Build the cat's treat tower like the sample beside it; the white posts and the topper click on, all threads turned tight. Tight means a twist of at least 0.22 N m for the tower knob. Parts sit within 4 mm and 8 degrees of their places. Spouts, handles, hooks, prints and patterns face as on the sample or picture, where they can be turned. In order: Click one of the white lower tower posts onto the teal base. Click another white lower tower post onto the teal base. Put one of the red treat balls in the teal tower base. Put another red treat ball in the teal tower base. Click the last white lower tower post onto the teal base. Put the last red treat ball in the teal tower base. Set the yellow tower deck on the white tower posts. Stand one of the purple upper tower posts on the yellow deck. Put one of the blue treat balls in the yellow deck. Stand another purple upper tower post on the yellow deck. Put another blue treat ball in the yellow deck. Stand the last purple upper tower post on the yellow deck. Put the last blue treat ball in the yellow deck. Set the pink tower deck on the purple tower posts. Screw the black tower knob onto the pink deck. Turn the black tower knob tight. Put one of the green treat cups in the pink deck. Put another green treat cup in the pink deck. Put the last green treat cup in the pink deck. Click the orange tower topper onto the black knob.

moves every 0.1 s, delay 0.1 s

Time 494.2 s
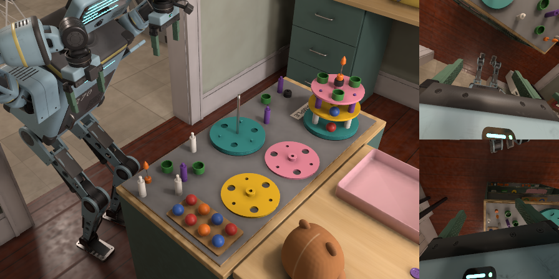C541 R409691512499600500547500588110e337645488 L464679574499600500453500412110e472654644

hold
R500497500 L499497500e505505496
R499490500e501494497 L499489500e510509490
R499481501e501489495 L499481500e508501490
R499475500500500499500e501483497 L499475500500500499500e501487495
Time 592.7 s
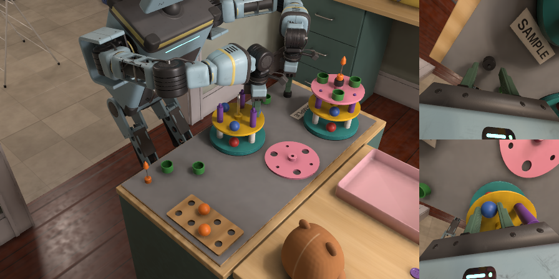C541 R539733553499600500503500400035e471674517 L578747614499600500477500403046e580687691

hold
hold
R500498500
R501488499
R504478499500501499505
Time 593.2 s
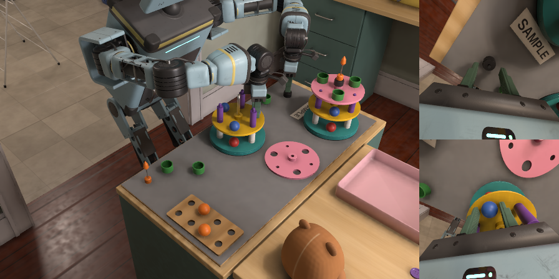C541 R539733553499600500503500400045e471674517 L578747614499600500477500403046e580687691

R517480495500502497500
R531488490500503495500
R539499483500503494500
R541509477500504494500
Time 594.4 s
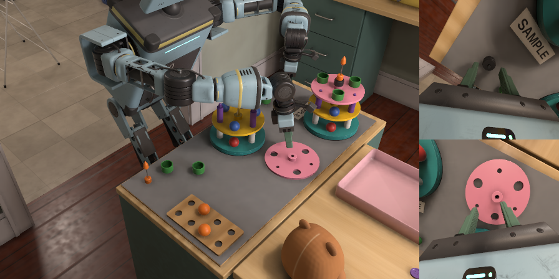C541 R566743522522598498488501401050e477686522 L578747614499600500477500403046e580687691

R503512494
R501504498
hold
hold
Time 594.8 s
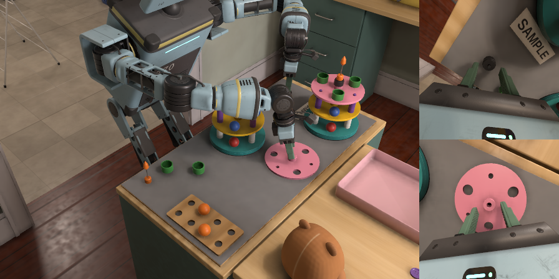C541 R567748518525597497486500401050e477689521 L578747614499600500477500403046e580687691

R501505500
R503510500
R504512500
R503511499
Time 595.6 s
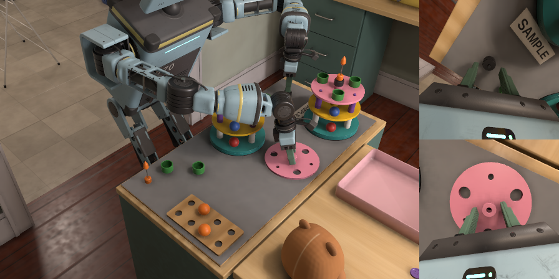C541 R569754518525597497486500401050e479693523 L578747614499600500477500403046e580687691

hold
R500500500500501500460
R500500500500501500460
R500500500500500500460
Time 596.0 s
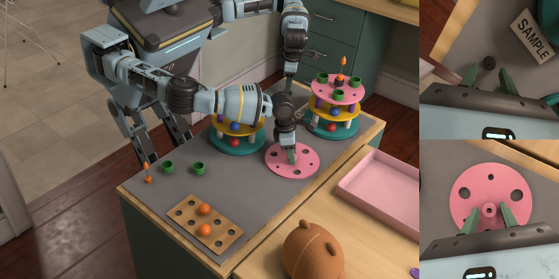C541 R569755518525597496485500401039e479693523 L578747614499600500477500403046e580687691

R500500500500500500469
R500497500
R500486500500501500500
R499472500500502499500
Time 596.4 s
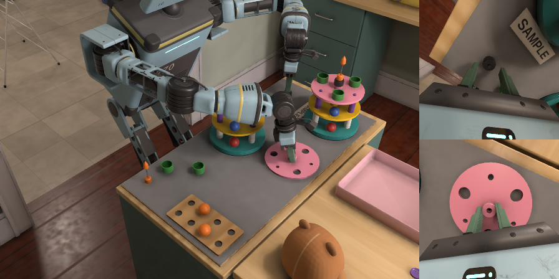C541 R569754518525597496485500401028e479693523 L578747614499600500477500403046e580687691

R498460501500504500500
R496453502500505500500
R495450504500505500500
R492451505500505500500
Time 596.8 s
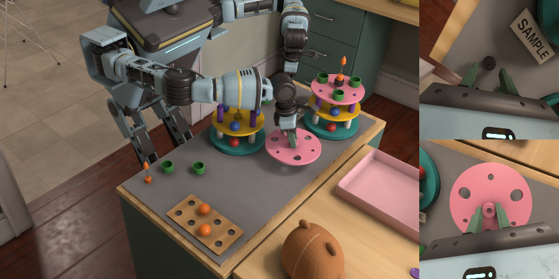C541 R568736518525597495479500402028e478684522 L579747614499600500477500403046e580687691

R489453507500505500500
R487454509500505500500e490470496
R483456512500505500500e487469496
R479458515500505500500
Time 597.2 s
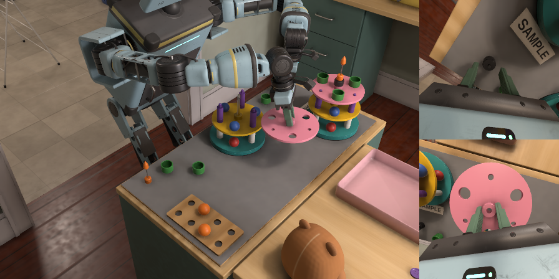C541 R563716521525597493471500404028e474672520 L579747614500600500477500403046e580686691

R473466518500505501500
R470467521500505500500
R465477524500505500500
R462483526501505500500
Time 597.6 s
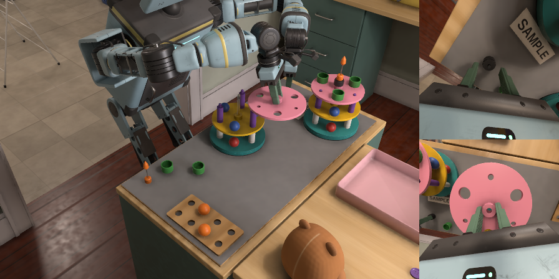C541 R551701529524597490464499407028e465661517 L578747614499600500477500403046e580686691

R461492527501505501500
R460500528500505501500
R462507527500505500500
R465513525501505500500
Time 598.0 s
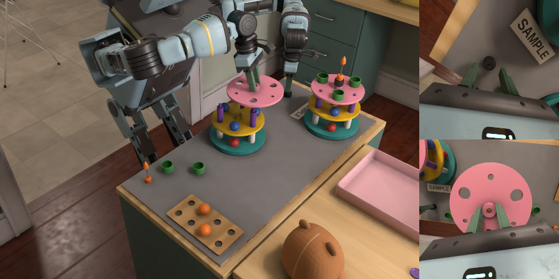C541 R532700542523597488456499410028e453655511 L578747614499600500477500403046e580686691

R474516519501504501500
R483515512500503501500
R492510505
hold
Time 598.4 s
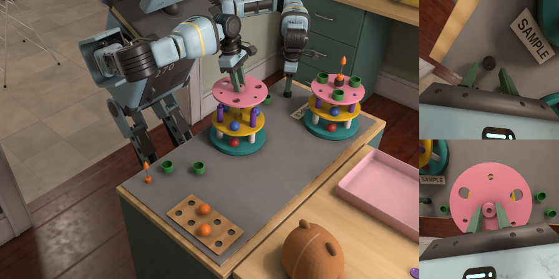C541 R524705548522597487452499412028e450655509 L578747614499600500477500403046e580686691

R500500500
hold
R500500501
R500503500
R500506500
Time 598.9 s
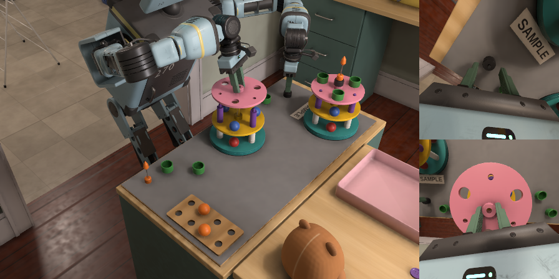C541 R524706548522597487452499412028e450656509 L578747614499600500477500403046e580686691

R500508500e499500499
R500508500
R501508500
R500508500
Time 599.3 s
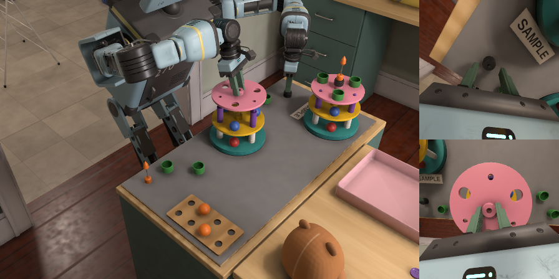C541 R524709548522597487452499412028e450656508 L578747614499600500477500403046e580686691

R500504500
R500501500
hold
hold
R500503500
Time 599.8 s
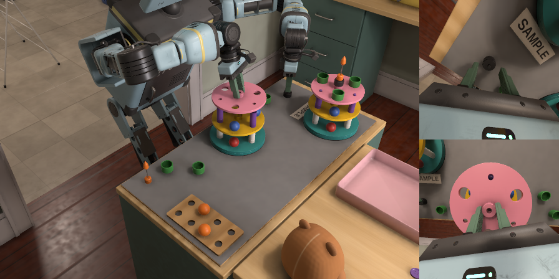C541 R524711548522597487452499412028e451657508 L578747614499600500477500403046e580686691

R500507500
R500510500
R500510500
R500509500
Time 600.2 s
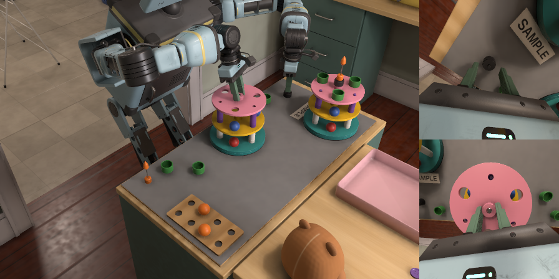C541 R524714548522597487452499412028e451659508 L578747614499600500477500403046e580686691

R500508500
R500505500
hold
hold
L500507500
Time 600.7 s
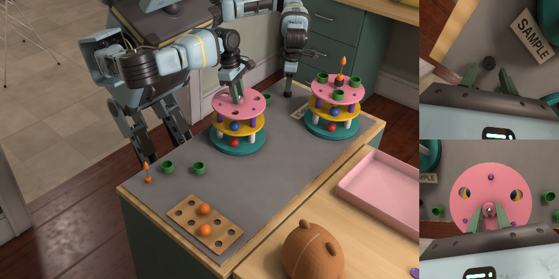C541 R524717548522597487452499412028e451660507 L578747614499600500477500403046e580686691

L500514500
L500518500
L500517500
L500513500
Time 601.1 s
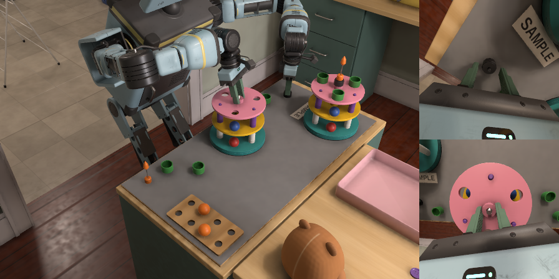C541 R524717548522597487452499412028e451660507 L578752614499600500477500403046e580688690

L500508499
hold
hold
R500502500500500500522 L500500500500500500460
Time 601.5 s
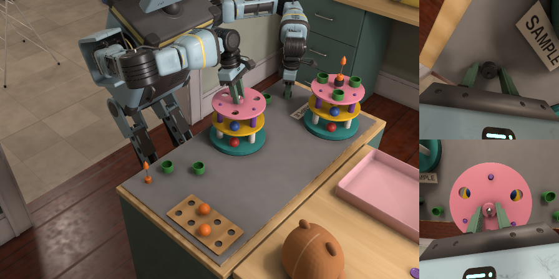C541 R524717548522597487452499412028e451660507 L578756614499600500477500403046e580689690

L500500500500500500460
L500500500500500500463
hold
R499499501 L500498500
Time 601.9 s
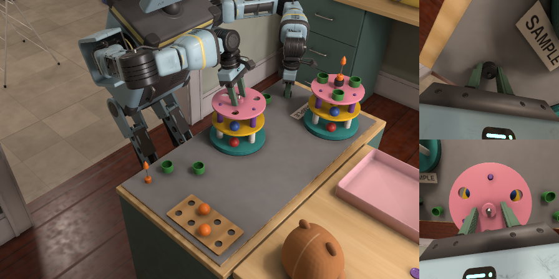C541 R524717548522597487452499412050e451660507 L578756614500600500477500403030e580689690

R497488502500499500500 L498487498500498500500
R492477501500497500504 L495474494500497500500
R481475495501492502500 L489465487500495500500
R471482487502488503500 L483462480500494500500e504482478
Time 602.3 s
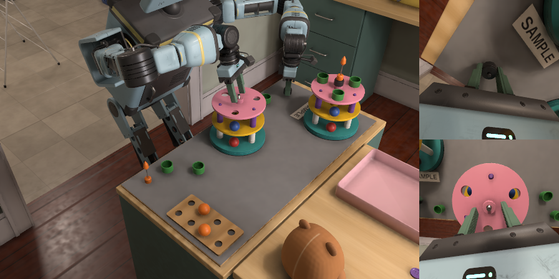C541 R522712548522597488454499411054e450658507 L578751613499600500479500402030e581688689

R464493479502485503500 L479463474501493500500
R461503474501484504500 L477465471500493500500
R461511472501484505500e456516482 L476468470500493500500
R462514472501484505500e456518485 L475470470500493500500
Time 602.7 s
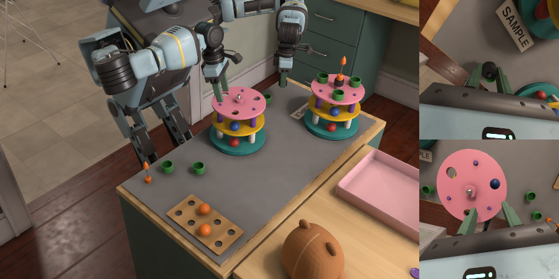C541 R508708540520598494473500404054e434661500 L569735603500600500489500401030e582680678

R462517472501483504500e456520488 L475472469500493500500
R463520472500483504500e459521491 L474472468500493500500
R465522473500484505500e462519494 L473473467500493500500
R466524473500484505500 L473475467500493500500
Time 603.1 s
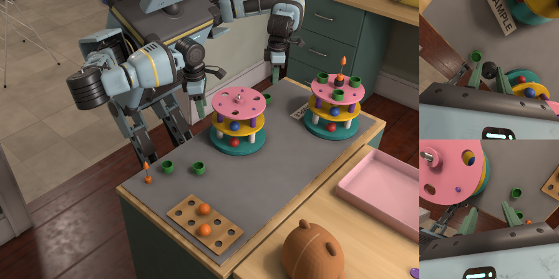C541 R492715528514599500498500400054e415669494 L558722589500600501499501400030e582673662

R466525473499484504500 L473476467500493500500
R467527474499483504500 L472477466500493500500e485480462
R468529475499483504500 L472479465499493500500
R470532475498484504500 L472480465499493500500
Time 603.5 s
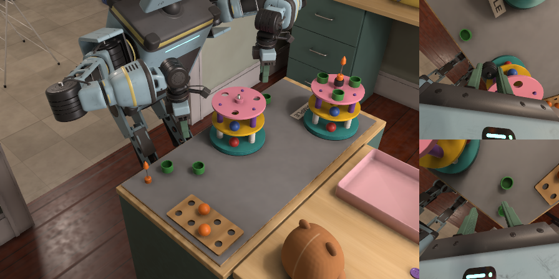C541 R477726517508600502522501403054e399678494 L546711575500600501510501401030e577664644

R474534478498484504500 L471482465500493500500
R478535482498485504500 L470485464500493500500
R485531488499487503500 L470491463500493500500
R492525493499491502500e496505501 L472498466499494500500e474493467
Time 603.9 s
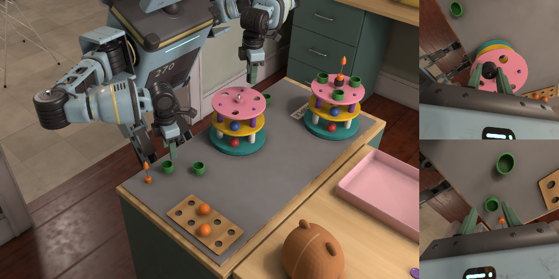C541 R466741508502600501545500410054e388685496 L534703559500600501521501402030e567659627

R497514497499495501500 L480508476499495500500
L489514487499496500500
L496511495
hold
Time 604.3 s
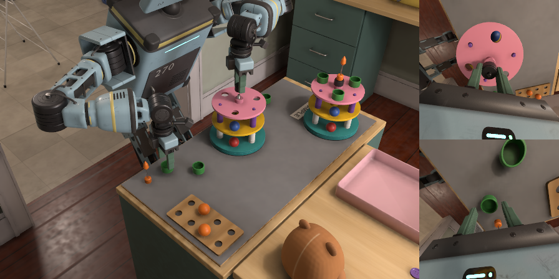C541 R463747506500600501553501415054e387687496 L525706549500600501528501404030e559658616

hold
hold
L500503500
L501506500
L501507500
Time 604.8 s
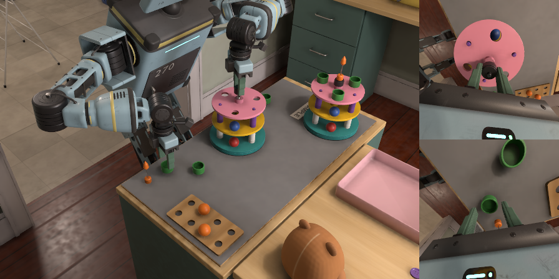C541 R464747506500600501552501415054e387687496 L524707548500600500529500404030e559659616

L500508500
L500508500
L500508500
hold
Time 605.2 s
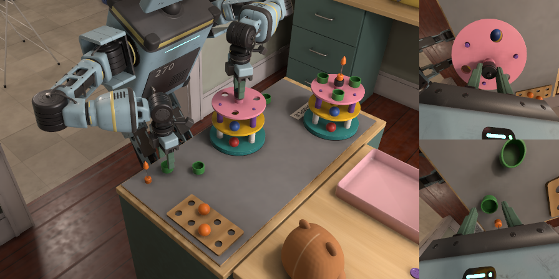C541 R464747506500600501552501415054e387687496 L525710548500600500529500404030e560661616

hold
L501502500500523500500
L501502500500545500500
L500502500500554500500e502508498
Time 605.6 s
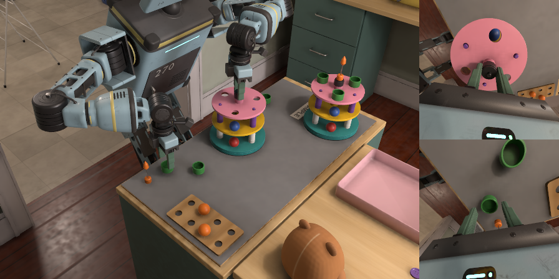C541 R464747506500600501552501415054e387687496 L525711548500600500516500401030e560662616

L500502500500555500500
L500502500500556500500
L500502500500556500500
L500502500500555500500e502508499
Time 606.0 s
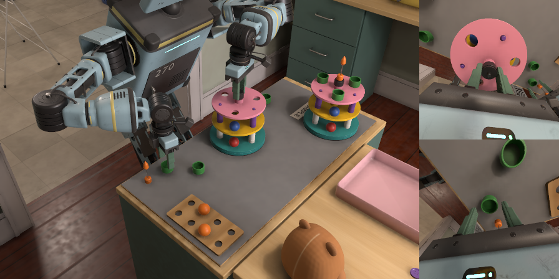C541 R464747506500600501552501415054e387687496 L525711548500600500440500420030e561666615

L500502500500555500500
L500502500500556500500
L500502500500556500500e501508498
L500502500500555500500
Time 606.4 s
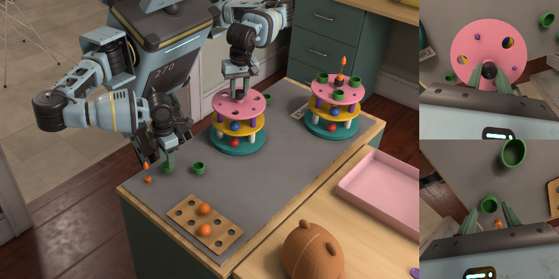C541 R464747506500600501552501415054e387687496 L525711548500600500401500488030e562670614

L500502500500555500500
L500502500500556500500e501506498
L500502500500556500500
L500502500500556500500
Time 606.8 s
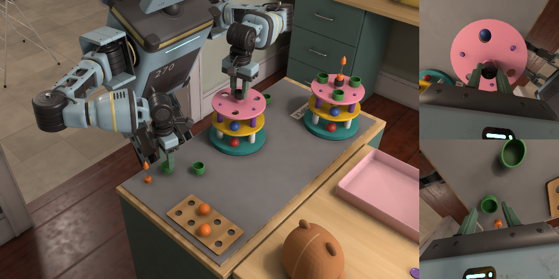C541 R464747506500600501552501415054e387687496 L525711548500600500423499564030e562672613

L500502500500555500500e501500501
L500502500500555500500e500493502
L500502500500556500500
L500502500500556500500
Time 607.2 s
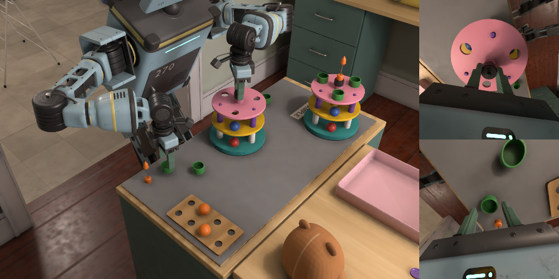C541 R464747506500600501552501415054e387687496 L525711548500600501494499600030e562672613

L500502500500555500500e501507499
L499502500500555500500e500497501
L500502500500556500500e500493502
L500502500500556500500
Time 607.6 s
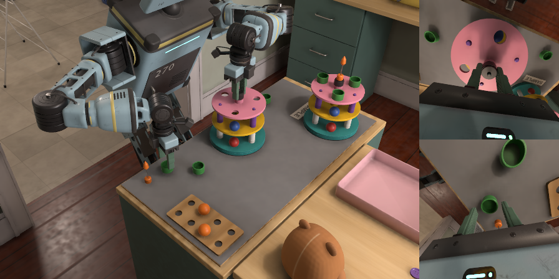C541 R464747506500600501552501415054e387687496 L525711548500600501568500573030e562673613

L500502500500555500500
L500502500500555500500e501507499
L500502500500551500500
L500502500500532500500
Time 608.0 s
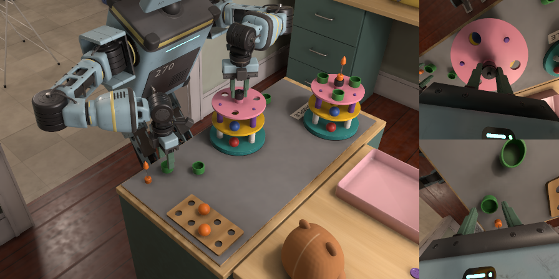C541 R464747506500600501552501415054e387687496 L525711548500600500600500499030e562674612

L500502500500512500500
hold
hold
L500502500500476500515e500496501
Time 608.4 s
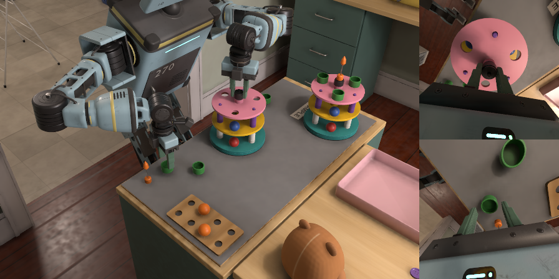C541 R464747506500600501552501415054e387687496 L525711548500600500596500471030e562675612

L500502500500453500500
L500501500500444500500e501494503
L500500500500444500500
L500499500500444500500e499492502
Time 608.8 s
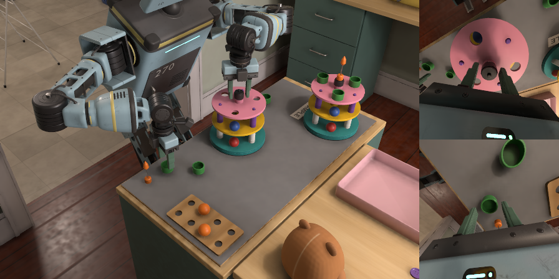C541 R464747506500600501552501415054e387687496 L525712548500600501597500524045e562673613

L500500500500443500500
L501500500500443500500
L500500500500444500500e499492502
L500499500500444500500
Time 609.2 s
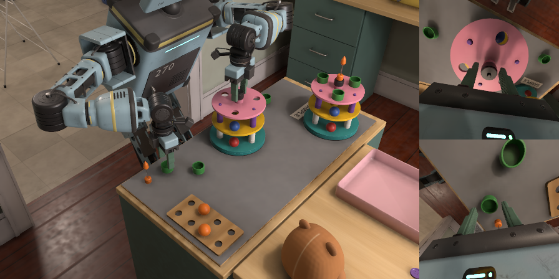C541 R464747506500600501552501415054e387687496 L525712548500600501546500589045e562671613

L500500501500444500500e499490503
L500501500500444500500
L500500500500444500500
L500500500500443500500e498489503
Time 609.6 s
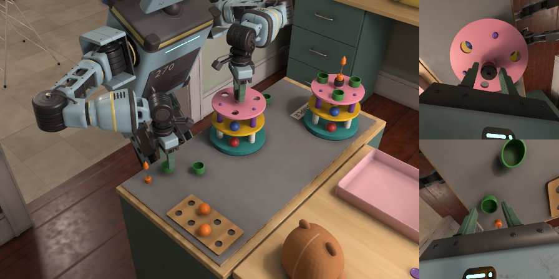C541 R464747506500600501552501415054e387687496 L525712548500600500466500594045e562667615

L500500500500443500500
L501499500500444500500
L500500500500444500500e497490502
L501500500500444500500
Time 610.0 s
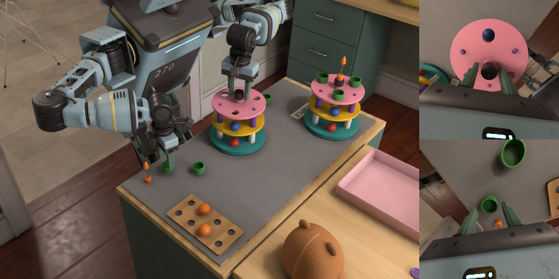C541 R464747506500600501552501415054e387687496 L525712548500600500407500537045e561663615

L500500500500444500500e497488504
L500501500500444500500
L500500500500444500500e495487503
L500500500500444500500
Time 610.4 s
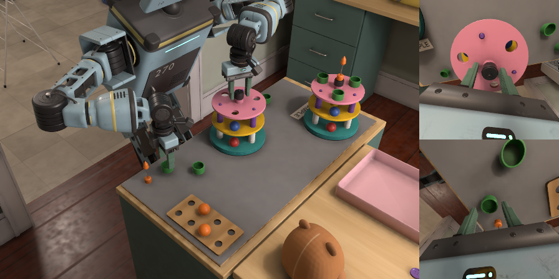C541 R464747506500600501552501415054e387687496 L525712548500600500410500456045e559658616

L500499500500443500500
L500500500500444500500e494487503
L501501500500444500500
L500500500500444500500e492485503
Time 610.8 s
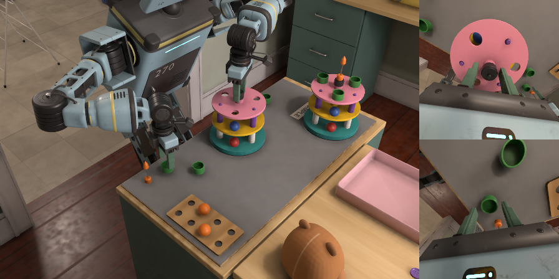C541 R464747506500600501552501415054e387687496 L525712548500600501472501404045e557653617

L500500500500447500500
L500500500500467500500
L500500500500488500500
hold
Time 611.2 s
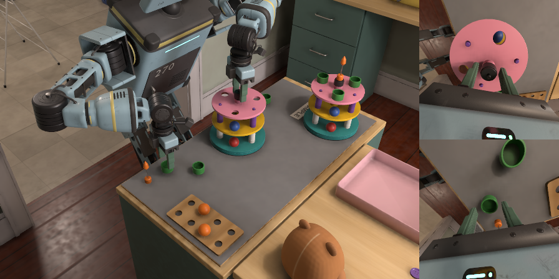C541 R464747506500600501552501415054e387687496 L525712548499600501541501409045e554648618

L500500500500500500460
L500500500500500500460
L500500500500500500463
hold
